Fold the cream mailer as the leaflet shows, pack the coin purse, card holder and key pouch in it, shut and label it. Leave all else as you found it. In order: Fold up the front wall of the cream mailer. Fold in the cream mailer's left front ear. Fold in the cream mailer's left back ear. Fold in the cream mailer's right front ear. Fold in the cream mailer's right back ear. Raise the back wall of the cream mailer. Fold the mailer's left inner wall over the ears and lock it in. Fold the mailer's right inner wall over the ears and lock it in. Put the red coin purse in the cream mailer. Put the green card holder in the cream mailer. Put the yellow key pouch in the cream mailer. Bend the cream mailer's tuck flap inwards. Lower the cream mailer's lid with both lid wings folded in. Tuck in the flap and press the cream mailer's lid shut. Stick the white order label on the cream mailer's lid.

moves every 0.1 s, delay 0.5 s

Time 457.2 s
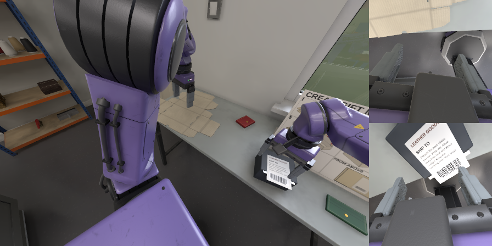C544 R585601302500600500557500418094e593539219 L503577367500600500558500418094e491504285 E555544

hold
E491502
E468507
E434514
E399521
E372526
E359529
E361529
E378526
E408519
E444512
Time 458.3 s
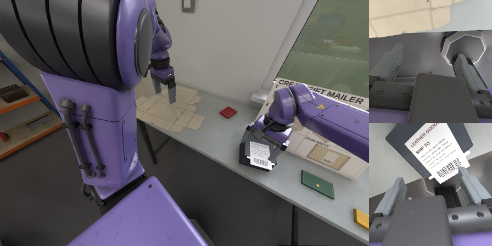C546 R568600317500600500572500431094e593538237 L475576365500600500573500431094e480503282 E543546

hold
hold
hold
hold
hold
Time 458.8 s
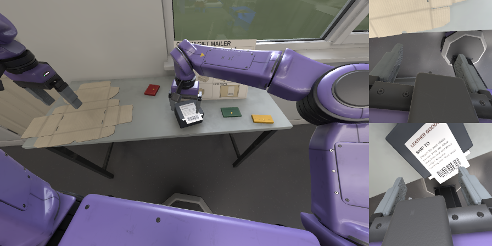C554 R496597340500600500600500493094e567535295 L394573317500600500600500493094e451500257 E503554

hold
R500499500 L500499500
R500497500e500497500 L500497500e500497500
R500492500e500492500 L500492500e500492500
R500486500e500486500 L500486500e500486500
R500480500e500480500 L500480500e500480500
R500474500e500475500 L500474499e500475500
R500468500e500470499 L500468499e500471499
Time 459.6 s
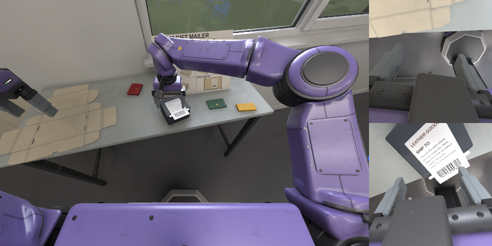C555 R490596340500600500600500499094e563534299 L389572310500600500600500500094e449500254 E500555

R500464500e500467499 L500464500e500469498
R500464499e500467499 L500464500e500469499
R500466499e500468499 L500466500e500469499
R500468500e500469500 L500468500e500470500
R500471500e500470500 L500470500e500470500
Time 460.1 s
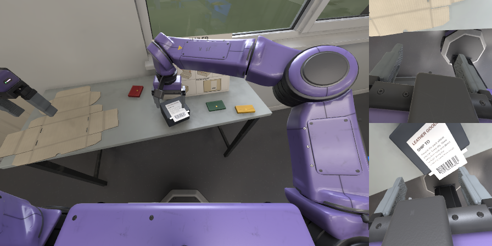C555 R490596340500600500600500499094e562534298 L389572310500600500600500500094e449500254 E500555

R500471500e500470500 L500470500e500470500
R500472500e500471500 L500471500e500470500
R500470500e500470500 L500470500e500470500
R500470500e500470500 L501471500e500470500
R501469500e500470500 L501470500e500470500
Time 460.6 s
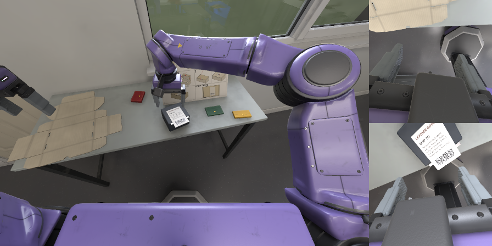C555 R490594340500600500600500499094e562534298 L389571310500600500600500500094e449500254 E500555

R501470500e501470500 L501470500e500470500
R501469500e501470500 L500469500e500470500
R500471500e500470500 L500470500e500470500
R500470500e500470500 L500470500e500470500
R500470500e500470500 L500470500e500470500
